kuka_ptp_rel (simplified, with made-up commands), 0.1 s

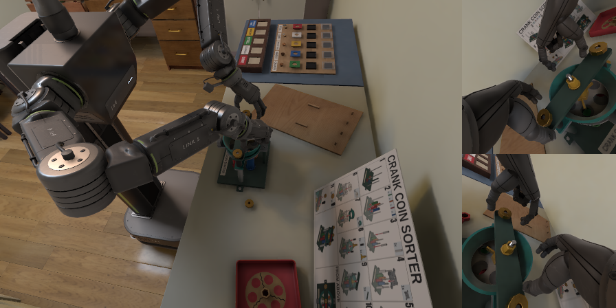R joints 105 41 -113 102 86 -40 20, 554 -93 984, -1 0 -100, 72 70 -1, 55, tips 13 7 105, 20 74 105, 6 74 105, -9 34 56, -18 33 50. L joints 118 22 -126 112 63 -49 90, 520 26 984, 0 -1 -100, -97 24 0, 58, tips 13 -4 104, 20 -74 105, 6 -74 106, -8 -34 55, -18 -33 50. Torso joints 722. Base. Camera 629 -543 1556, -19 57 -80, 98 19 -10

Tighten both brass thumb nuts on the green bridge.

R: PTP_REL {A1 0.90, A2 2.67, A3 -0.86, A4 1.98, A5 0.34, A6 0.15, A7 -1.12}
R: GRIP(56.9)
R: SET_thumb({thumb_x -0.2, thumb_y -2.9, thumb_z 0.3})
L: PTP_REL {A1 0.08, A2 0.00, A3 0.03, A4 0.06, A5 0.06, A6 -0.05, A7 0.00}
L: GRIP(57.6)
